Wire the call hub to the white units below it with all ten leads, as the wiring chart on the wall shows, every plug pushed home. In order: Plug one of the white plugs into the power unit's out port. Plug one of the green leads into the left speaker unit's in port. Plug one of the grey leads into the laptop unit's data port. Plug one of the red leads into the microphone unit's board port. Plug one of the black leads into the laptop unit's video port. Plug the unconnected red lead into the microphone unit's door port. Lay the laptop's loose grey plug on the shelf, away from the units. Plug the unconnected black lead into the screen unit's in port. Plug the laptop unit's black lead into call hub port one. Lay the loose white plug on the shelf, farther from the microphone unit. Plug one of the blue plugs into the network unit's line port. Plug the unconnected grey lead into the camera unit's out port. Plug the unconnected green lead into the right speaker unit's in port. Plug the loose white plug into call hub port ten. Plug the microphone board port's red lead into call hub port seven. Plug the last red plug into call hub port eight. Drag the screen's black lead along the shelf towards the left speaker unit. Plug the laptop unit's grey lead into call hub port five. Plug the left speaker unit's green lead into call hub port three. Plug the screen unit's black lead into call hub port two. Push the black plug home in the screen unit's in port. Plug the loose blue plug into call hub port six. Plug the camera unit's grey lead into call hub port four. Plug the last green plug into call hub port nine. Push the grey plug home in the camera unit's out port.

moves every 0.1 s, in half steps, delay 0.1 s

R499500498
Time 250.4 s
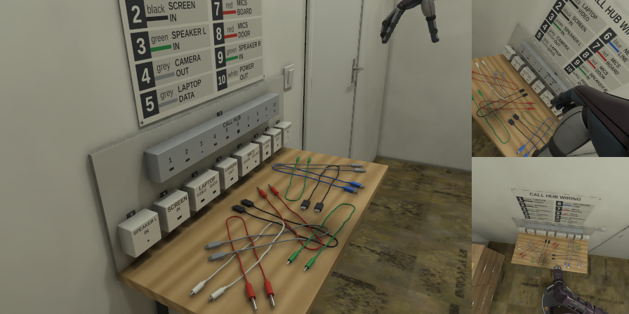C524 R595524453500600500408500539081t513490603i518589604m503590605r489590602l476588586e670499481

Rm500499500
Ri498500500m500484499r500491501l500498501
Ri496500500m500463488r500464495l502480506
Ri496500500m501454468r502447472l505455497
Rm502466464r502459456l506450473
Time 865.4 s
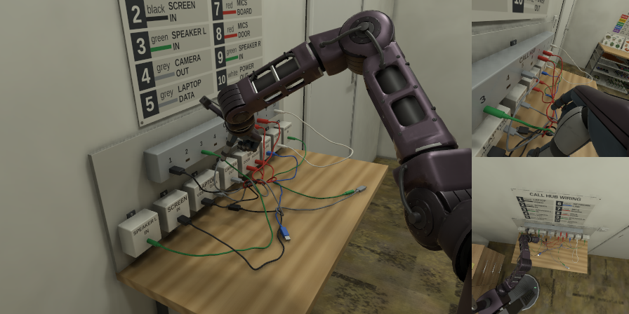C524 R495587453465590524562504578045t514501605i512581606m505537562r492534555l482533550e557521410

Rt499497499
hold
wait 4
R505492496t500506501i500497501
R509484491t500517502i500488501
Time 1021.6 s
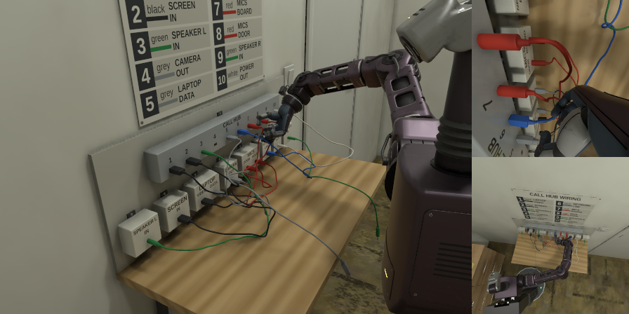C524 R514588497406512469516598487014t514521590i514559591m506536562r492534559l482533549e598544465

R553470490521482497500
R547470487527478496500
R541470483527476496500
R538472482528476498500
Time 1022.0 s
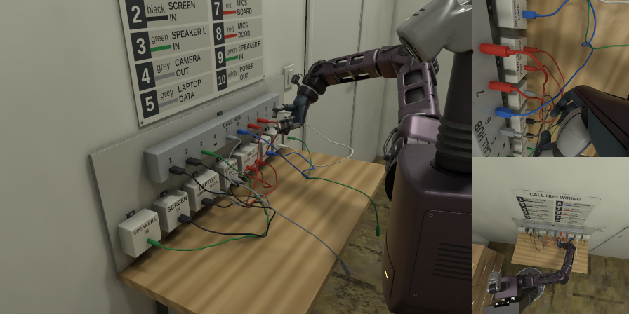C524 R525582496409517461518598501013t514521590i514558591m506536562r492534556l482532550e604538460

R537474485528478498500
R537474485528478498500
R536472483527476496500
R532474483525478497500
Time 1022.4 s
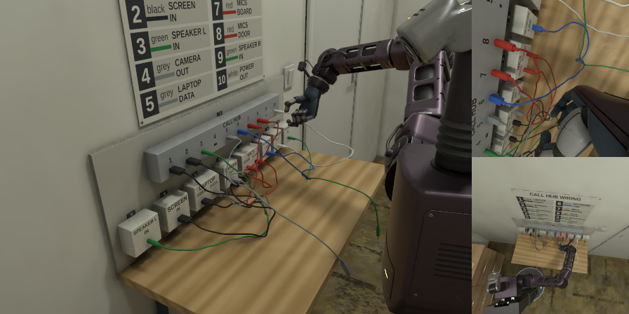C524 R534577492417527452518596523013t514521590i514558591m506536562r492534556l482532550e610534455

R525480488521482497500
R514490493513490498500
hold
hold
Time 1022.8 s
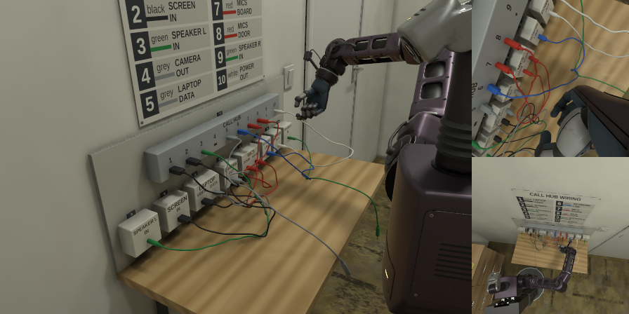C524 R539574490423536447516591538013t514521590i514558591m506536562r492534556l482532550e613531451

hold
R496498497
B500501499
B502507495
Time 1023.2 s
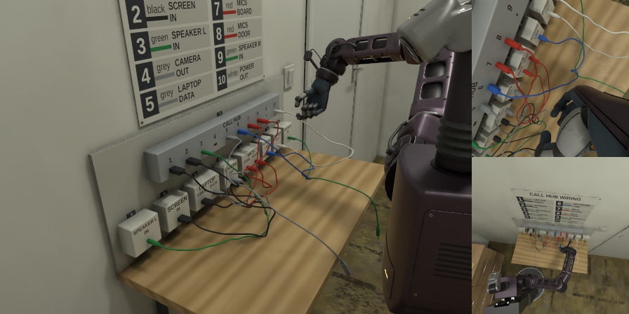C524 R539574490423536447516591538013t514521590i514558591m506536562r492534556l482532550e613531451

B506518488
R497498495 B512532479
B516544470
B520553464
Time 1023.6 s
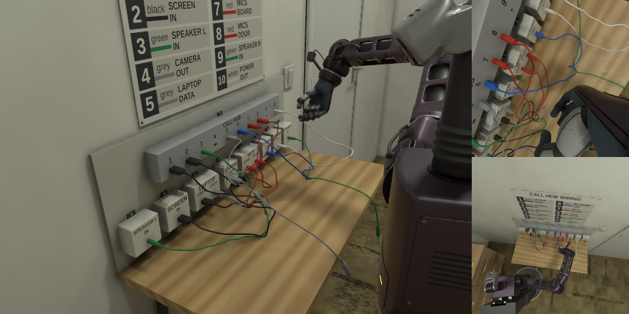C524 R540574485421536450517591538013t514521590i514558591m506536562r492534556l482532550e612531444

B522558460
B523560459
B522559459
B521556461
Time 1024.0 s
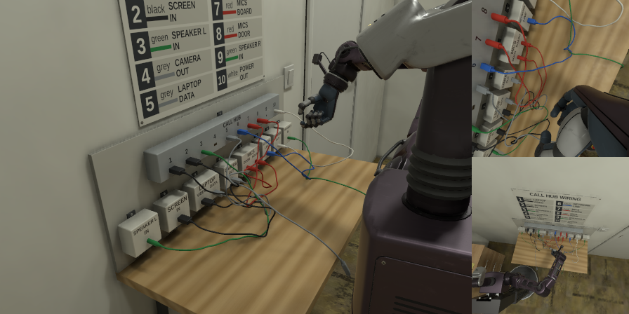C524 R538573469416536459521591536013t514521590i514558591m506536562r492534556l482532550e606531422

B518549467
B514538474
B509525483
B504512492
